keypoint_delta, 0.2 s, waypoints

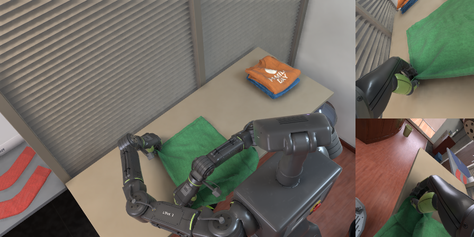R -105 1270 515, 0 100 -1, -82 -1 -57, 0, tips 16 45 121, 22 58 125, 3 56 124, -12 52 122, -27 54 109. L -249 1273 786, 0 100 1, -64 0 -77, 0, tips 17 -44 121, 22 -59 125, 4 -59 124, -13 -55 122, -28 -57 109. Base. Camera 1290, -9 79 60, 99 12 0

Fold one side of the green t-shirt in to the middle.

R503493494504500502496500497t503518491i498485494m501495498r500501500l500500500 L496495506499501499499501499t502481491i499515494m500505497r500501500l500499500 B499500500
